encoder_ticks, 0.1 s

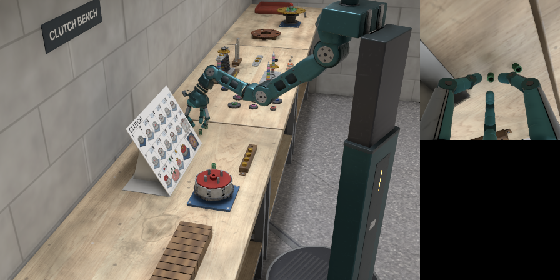R joints -7 43 62 30 -78 131, 636 124 907, 0 0 -100, -55 -83 0, 36, tips 0 -26 153, 23 13 152, -23 13 153. Torso joints 694. Base. Camera -763 1592 1905, 59 -65 -47, -75 -67 -2
1967,2539,2751,2388,1160,3543,36,0,-26,153,23,13,152,-23,13,153,694,0,0,2048

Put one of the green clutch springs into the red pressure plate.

1967,2535,2751,2389,1164,3540,33,0,-24,153,21,12,152,-20,11,153,694,0,0,2048
